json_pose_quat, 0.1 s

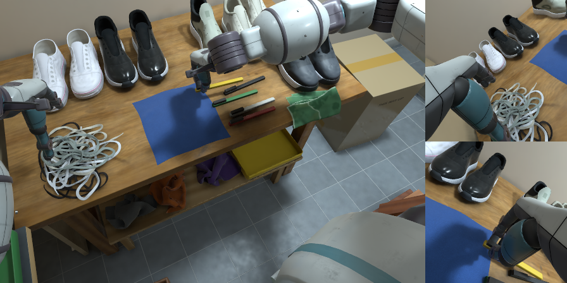R 751 -68 820, 5 -1 -100, 96 -27 5, 6, tips 22 44 153, 30 71 154, 6 71 155. L 729 370 963, 0 1 -100, -90 43 1, 119, tips 22 14 152, 30 -130 154, 6 -130 154. Base. Camera 196 320 1495, 44 -35 -83, -60 -80 1
{"right": {"position": [0.751, -0.068, 0.820], "rotation": [0.019, 0.796, 0.605, 0.015], "gripper": 0.006, "thumb": [0.022, 0.044, 0.153], "index": [0.030, 0.071, 0.154], "middle": [0.006, 0.071, 0.155]}, "left": {"position": [0.729, 0.370, 0.963], "rotation": [0.001, -0.535, 0.845, 0.006], "gripper": 0.119, "thumb": [0.022, 0.014, 0.152], "index": [0.030, -0.130, 0.154], "middle": [0.006, -0.130, 0.154]}, "base": [0.000, 0.000, 0.000]}

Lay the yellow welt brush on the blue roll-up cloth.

{"right": {"position": [0.742, -0.036, 0.821], "rotation": [0.019, 0.792, 0.610, 0.015], "gripper": 0.000, "thumb": [0.023, 0.057, 0.149], "index": [0.030, 0.063, 0.152], "middle": [0.006, 0.066, 0.152]}}
